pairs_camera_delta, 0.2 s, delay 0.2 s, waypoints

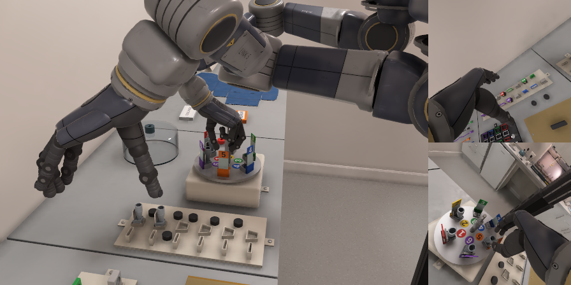R 26 7 997, -1 88 48, 100 -1 3, 23, tips 14 27 124, 24 65 125, 6 65 125, -10 41 60, -21 39 54. L -129 50 466, -1 90 44, 98 9 -16, 96, tips 15 12 123, 21 -106 124, 4 -106 125, -13 -107 122, -28 -104 102. Base. Camera 612, 1 -90 -44

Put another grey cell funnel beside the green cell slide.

R: position x=-40 y=-23 z=-45 rotation rx=-1.1 ry=+22.6 rz=+11.5 grip=-1 thumb thumb_x=+0 thumb_y=+0 thumb_z=+0 index index_x=+0 index_y=+0 index_z=+0 middle middle_x=+0 middle_y=+0 middle_z=+0 ring ring_x=+0 ring_y=+0 ring_z=+4 little little_x=+1 little_y=+0 little_z=+4 | L: position x=+0 y=+0 z=+0 rotation rx=+0.0 ry=+0.0 rz=+0.1 | base forward=+0 left=+0 turn_left=+0.0
